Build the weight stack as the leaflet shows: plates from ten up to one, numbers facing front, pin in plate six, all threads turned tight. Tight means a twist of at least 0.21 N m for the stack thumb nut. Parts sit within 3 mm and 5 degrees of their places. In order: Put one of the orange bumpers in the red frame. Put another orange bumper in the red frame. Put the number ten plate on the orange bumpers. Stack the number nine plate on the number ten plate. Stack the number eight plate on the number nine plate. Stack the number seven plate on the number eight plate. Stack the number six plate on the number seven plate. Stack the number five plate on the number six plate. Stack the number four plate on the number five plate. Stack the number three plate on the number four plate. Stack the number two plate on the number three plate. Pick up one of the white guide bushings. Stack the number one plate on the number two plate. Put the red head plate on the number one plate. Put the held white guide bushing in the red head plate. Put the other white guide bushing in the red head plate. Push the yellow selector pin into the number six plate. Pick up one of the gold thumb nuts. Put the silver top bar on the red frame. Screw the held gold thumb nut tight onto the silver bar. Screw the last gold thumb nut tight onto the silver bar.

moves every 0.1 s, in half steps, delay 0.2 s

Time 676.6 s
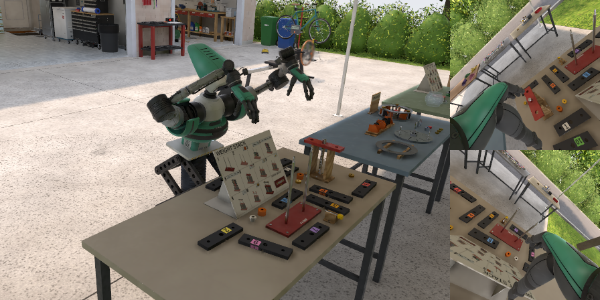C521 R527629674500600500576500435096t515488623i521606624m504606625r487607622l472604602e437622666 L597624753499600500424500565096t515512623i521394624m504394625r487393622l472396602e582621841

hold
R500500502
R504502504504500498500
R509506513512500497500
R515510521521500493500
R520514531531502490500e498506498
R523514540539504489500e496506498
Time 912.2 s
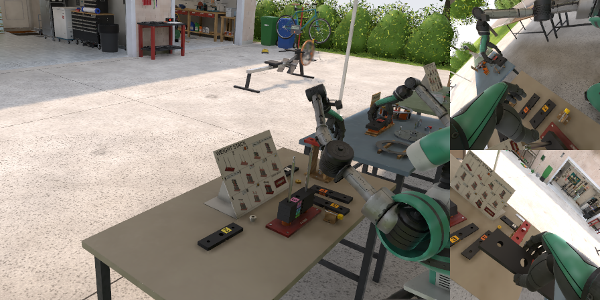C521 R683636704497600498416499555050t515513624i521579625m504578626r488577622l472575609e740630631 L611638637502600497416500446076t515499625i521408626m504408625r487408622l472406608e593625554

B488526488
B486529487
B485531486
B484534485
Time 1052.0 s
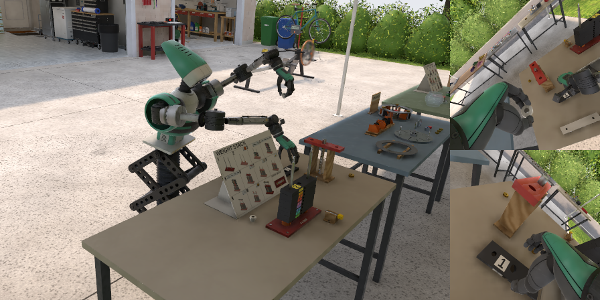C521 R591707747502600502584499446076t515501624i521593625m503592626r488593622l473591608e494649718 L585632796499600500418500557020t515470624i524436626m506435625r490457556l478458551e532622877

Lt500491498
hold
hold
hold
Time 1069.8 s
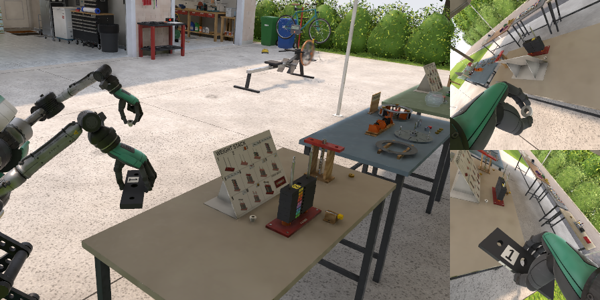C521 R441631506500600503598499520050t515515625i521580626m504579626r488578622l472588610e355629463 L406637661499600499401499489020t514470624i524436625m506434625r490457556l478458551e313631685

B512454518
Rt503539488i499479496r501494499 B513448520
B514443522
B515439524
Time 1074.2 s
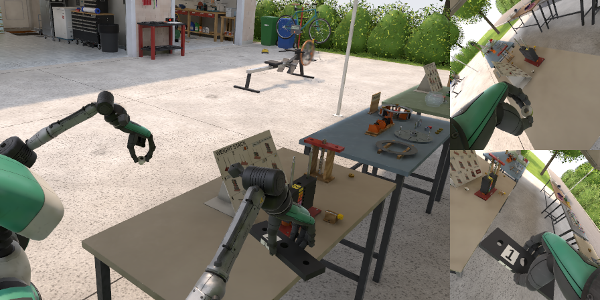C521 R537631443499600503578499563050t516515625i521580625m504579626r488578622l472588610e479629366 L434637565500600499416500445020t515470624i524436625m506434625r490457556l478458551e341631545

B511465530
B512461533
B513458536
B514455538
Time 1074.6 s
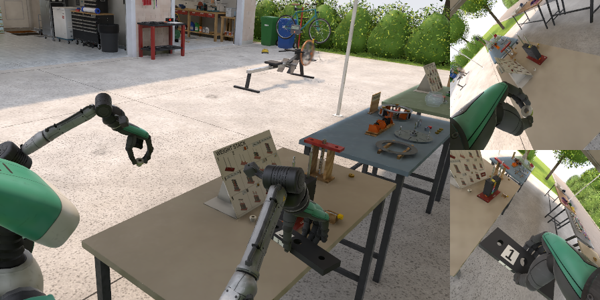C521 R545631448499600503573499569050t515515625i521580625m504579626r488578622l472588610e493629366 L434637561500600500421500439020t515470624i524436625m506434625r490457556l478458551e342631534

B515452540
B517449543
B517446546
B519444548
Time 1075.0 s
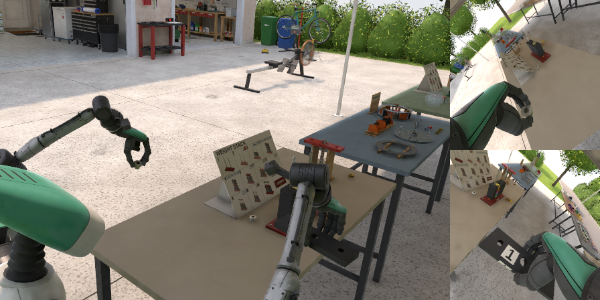C521 R557631455498600503565499576050t515515625i521580625m504579626r488578622l472588610e513629368 L433637555500600500428500430020t515470624i524436625m506434625r490457556l478458551e345631519

B519441550
B520439552
B521437554
B522435556
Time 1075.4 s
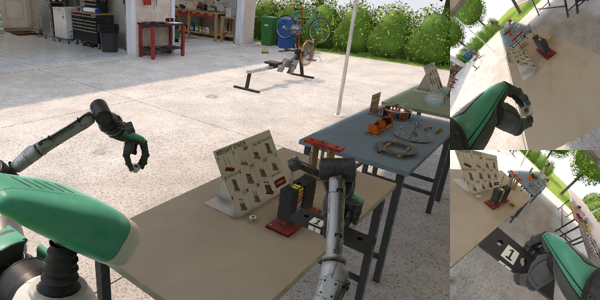C521 R571631467498600502552499585050t515515625i521580625m504579626r488578622l472588610e544629375 L433637547500600500440500420020t515470624i524436625m506434625r490457556l478458551e353631495

B523433557
B523431559
B524429560
B524428562
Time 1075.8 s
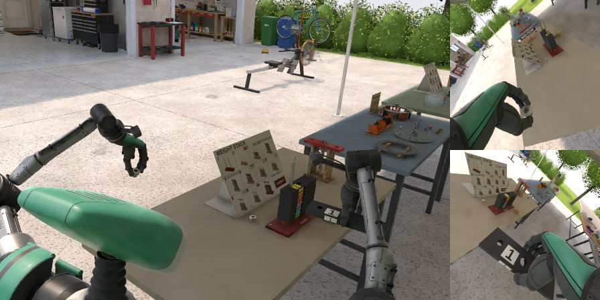C521 R584631482497600502538499593050t515515625i521580625m504579626r488578622l472588610e572629387 L435637538500600500454500411020t515470624i524436625m506434625r490457556l478458551e364631475

Rt501539488m500487496r500494499 B525427563
B525426564
B526424564
B526424565
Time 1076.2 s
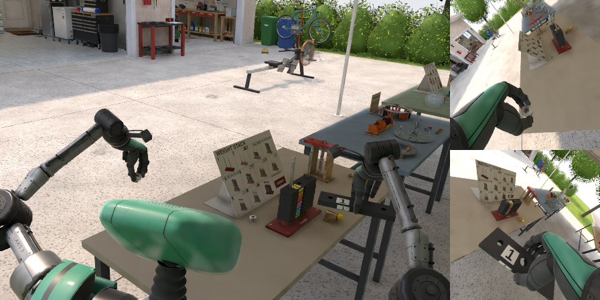C521 R593631498497600502523499597050t515515625i521580625m504579625r488578622l472588610e593629400 L438637531500600500468500405020t515470624i524436625m506434625r490457556l478458551e375631459

B526423565
B526423566
B527422566
B527423566
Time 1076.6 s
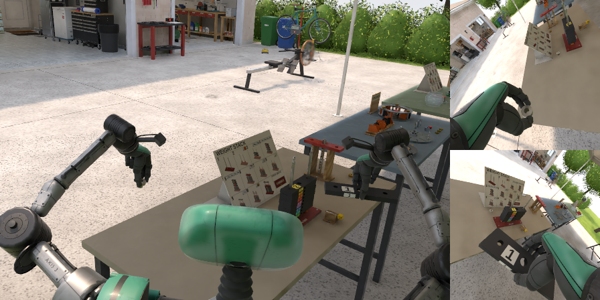C521 R603631521497600501502499600050t515515625i521580625m504579625r488578622l472588610e625629428 L444637521500600500488500401020t515470624i524436625m506434625r490457556l478458551e399631436

B527423566
B526423566
Lt500490497 B526423566
B526424565
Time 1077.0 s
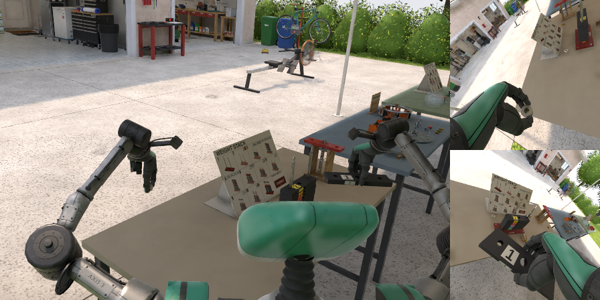C521 R606631541497600500486499599050t515515625i521580625m504579625r488578622l472588610e642629449 L449637515500600500505500400020t515470624i524436625m506434625r490457556l478458551e417631425

B526425564
B525426563
B525427562
B524429561
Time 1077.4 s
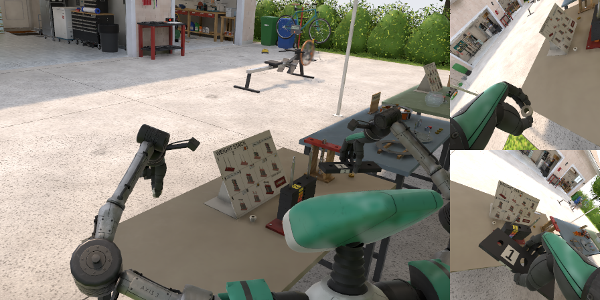C521 R606631566497600500466499594050t515515625i521580625m504579625r488578622l472588610e661629487 L458637508500600500525500403020t514470624i524436625m506434625r490457556l478458551e448631413

B524430560
B523432559
B523433557
B521435555
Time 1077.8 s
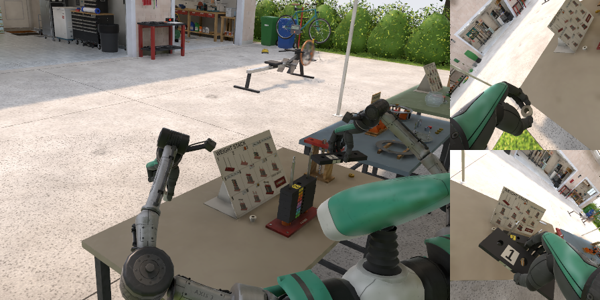C521 R603631583497600499452499588050t515515625i521580625m504579625r488578622l472588610e668629510 L465637504500600500539500408020t514470624i524436625m506434625r490457556l478458551e466631409

B521437554
B520439552
B519442550
B518445547
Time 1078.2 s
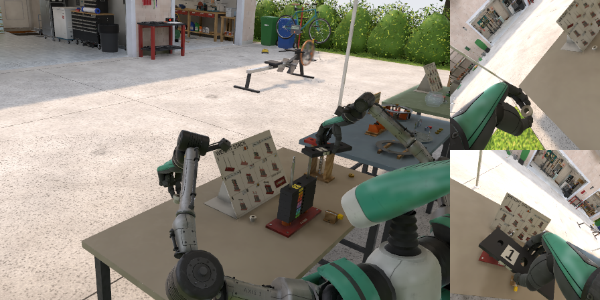C521 R596631603497600499437499578050t515515625i521580625m504579625r488578622l472588610e673629547 L474637501500600500555500416020t514470624i524436625m506434625r490457556l478458551e494631408

B517447545
B516449542
B515452540
B514456538
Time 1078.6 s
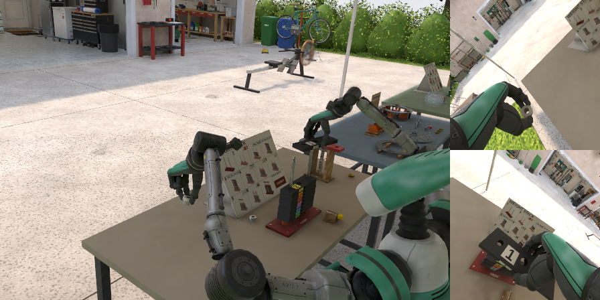C521 R589631616497600498429499570050t515515625i521580625m504579625r488578622l472588610e672629565 L479637500500600500564500423020t514470624i524436625m506434625r490457556l478458551e508631409

B513459535
B512462532
B511465529
B509469527
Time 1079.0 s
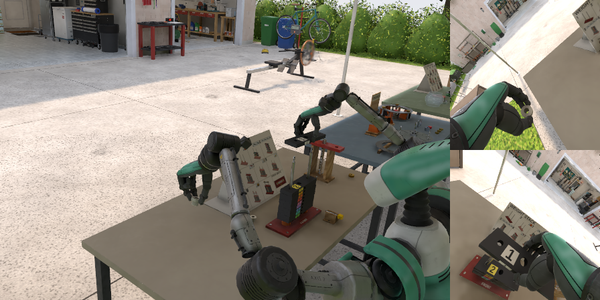C521 R581631627497600498421499562050t515515625i521580625m504579625r488578622l472588610e669629590 L485637500500600500572500431020t514470624i524436625m506434625r490457556l478458551e527631414

B508472524
B507476521
B506479517
B505483514
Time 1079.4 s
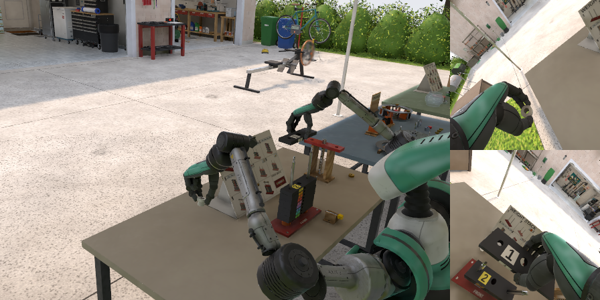C521 R576631634497600498417499556050t515515625i521580625m504579625r488578622l472588610e666629602 L489637500500600500577500436020t514470624i524436625m506434625r490457556l478458551e537631417

B504486511
B503490509
B502494505
hold
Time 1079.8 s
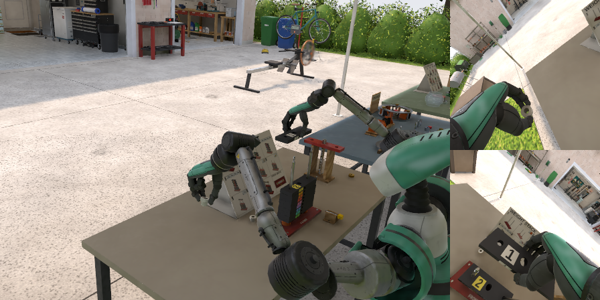C521 R573631637498600498415499553050t515515625i521580625m504579625r488578622l472588610e664629608 L491637500500600500579500439020t514470624i524436625m506434625r490457556l478458551e541631419

hold
hold
hold
hold
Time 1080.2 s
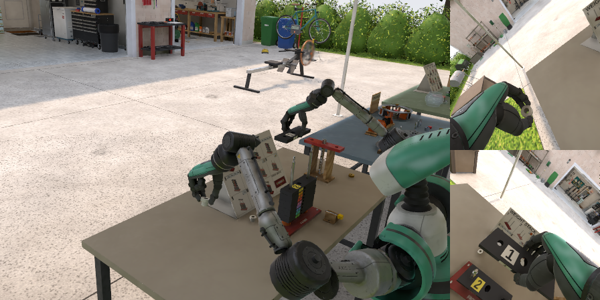C521 R572631637498600498415499553050t515515625i521580625m504579625r488578622l472588610e664629609 L491637500500600500579500439020t514470624i524436625m506434625r490457556l478458551e542631419

hold
R504498494
R509506489500502500500
R513516483500504500500
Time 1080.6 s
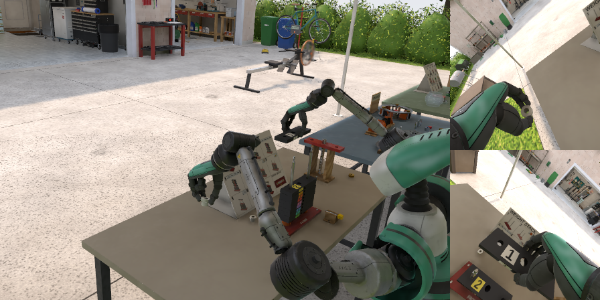C521 R572631637498600498415499553050t515515625i521580625m504579625r488578622l472588610e664629609 L491637500500600500579500439020t514470624i524436625m506434625r490457556l478458551e542631419

R515522481500506500500
R515520483
R511512487500504500500
R507500492
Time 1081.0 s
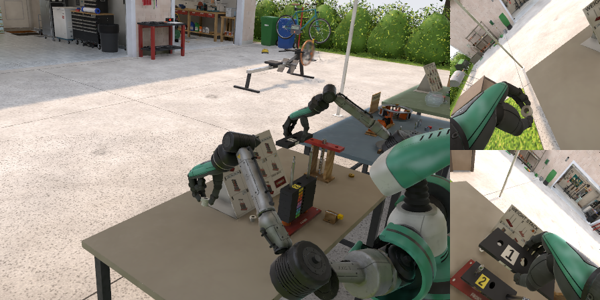C521 R575637634498600498417499556050t515515625i521580625m504579625r488578622l472588610e669632610 L491637500500600500579500439020t514470624i524436625m506434625r490457556l478458551e542631419

hold
hold
hold
hold
hold
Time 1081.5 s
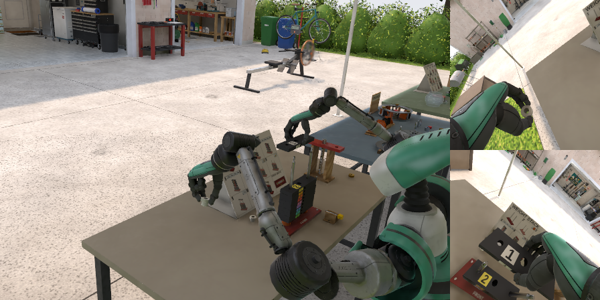C521 R575639633498600497417500556050t515515625i521580625m504579625r488578622l472588610e670633611 L491637500500600500579500439020t514470624i524436625m506434625r490457556l478458551e542631419

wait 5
R500492496
hold
hold
hold
R515494489
R529500480500500498500
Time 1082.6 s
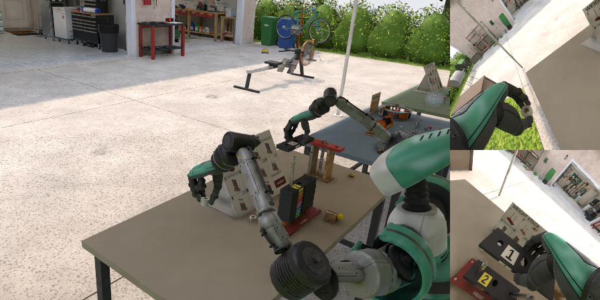C521 R575639633498600498417499556050t515515625i521580625m504579625r488578622l472588610e670633611 L491637500500600500579500439020t514470624i524436625m506434625r490457556l478458551e542631419

R538508473500500496500
R536514472500500496500
R525520482
R513524491
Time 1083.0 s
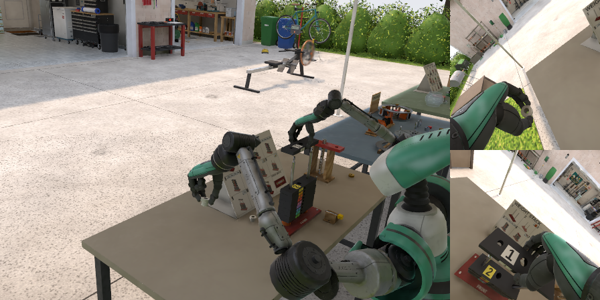C521 R581642629500600498417501556050t515515625i521580625m504579625r488578622l472588610e676635611 L491637500500600500579500439020t514470624i524436625m506434625r490457556l478458551e542631419

R504526496
R500524498 Lt502490497m500507497
R500518498
R502510496
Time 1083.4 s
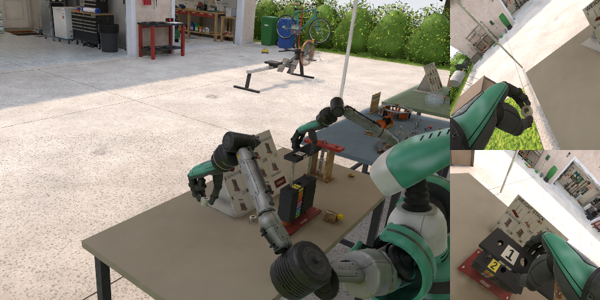C521 R583648628500600498417501556050t515515625i521580625m504579625r488578622l472588610e679637611 L491637500500600500579500439020t514470624i524436625m506434625r490457556l478458551e542631419

R502502496
hold
R500492498
hold
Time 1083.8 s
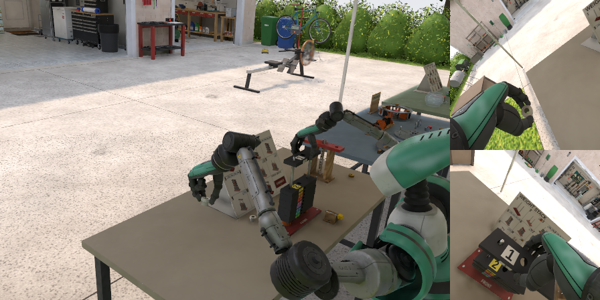C521 R583652628500600497417501556050t515515625i521580625m504579625r488578622l472588610e680639611 L491637500500600500579500439020t516470624i524436625m507435624r490457556l478458551e542631419

R502494498
R502508498e506500498 Lt500490498i499504500m500506498
R500528496e514506499
R500560496e522516500
R500584498
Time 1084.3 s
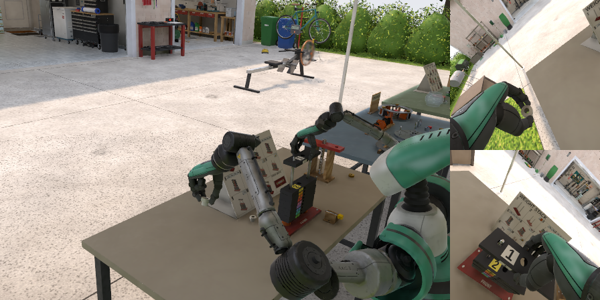C521 R583653628500600497417501556050t515515625i521580625m504579625r488578622l472588610e681639611 L491637500500600500579500439020t516470624i524436625m507435624r490457556l478458551e542631419

R500592498
R500578498500498500500
R500552496t501539488i501480497r500494499
R500530496
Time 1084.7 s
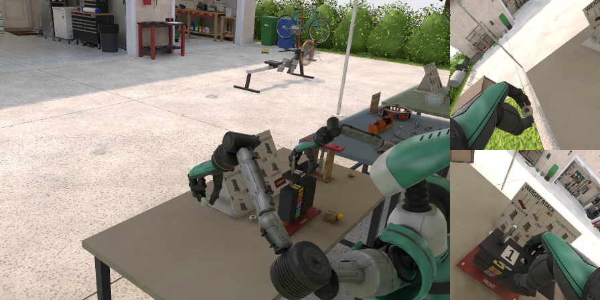C521 R583671628500600497417502556050t515515625i520580625m504579625r488578622l472588610e686645611 L491637500500600500579500439020t515470624i524436626m507435625r490457556l478458551e542631419

R500522496
R500516496
R500512498
R500500498 Lt499490497m499505498
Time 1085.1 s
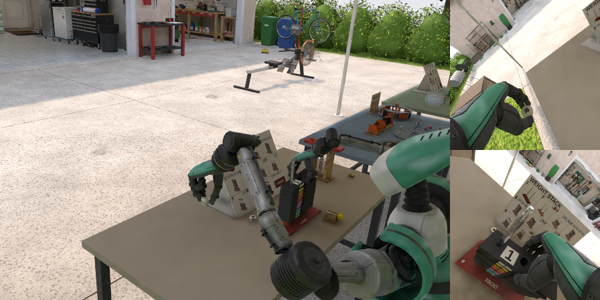C521 R583679628500600498417501556050t514515624i522580626m504579625r487578622l472588610e687647611 L491637500500600500579500439020t515470624i524436626m507435625r490457556l478458551e542631419

hold
hold
R500506498t501530493i500485498m501491498r500496499
R500504498t500511499i500495500m500497500r500499500
